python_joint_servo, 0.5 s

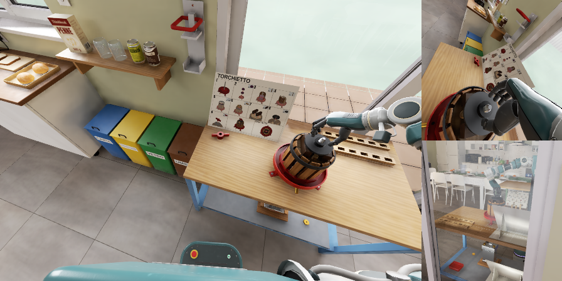R joints 21 69 -14 88 98 -69 -46, 506 -394 259, 0 4 -100, 70 72 3, 47, tips 14 15 124, 22 77 126, 4 75 125, -13 73 122, -28 75 110. Torso joints 793. Base. Camera 126 -2 744, 58 4 -81, 6 -100 0
arm.servo_j([0.361, 1.209, -0.249, 1.539, 1.709, -1.212, -0.797])
arm.gripper.move(0.047)
arm.move_thumb(0.014, 0.015, 0.124)
arm.move_index(0.022, 0.077, 0.126)
arm.move_middle(0.004, 0.075, 0.125)
arm.move_ring(-0.013, 0.073, 0.122)
arm.move_little(-0.028, 0.075, 0.110)
torso.move(0.793)
base.move(0.000, 0.000, 0.000)

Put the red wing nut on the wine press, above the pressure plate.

arm.servo_j([0.612, 1.074, -0.394, 1.688, 1.440, -1.258, -0.365])
arm.gripper.move(0.055)
arm.move_thumb(0.015, 0.012, 0.124)
arm.move_index(0.021, 0.081, 0.126)
arm.move_middle(0.004, 0.081, 0.125)
arm.move_ring(-0.013, 0.082, 0.122)
arm.move_little(-0.027, 0.084, 0.110)
base.move(0.000, 0.000, -0.001)
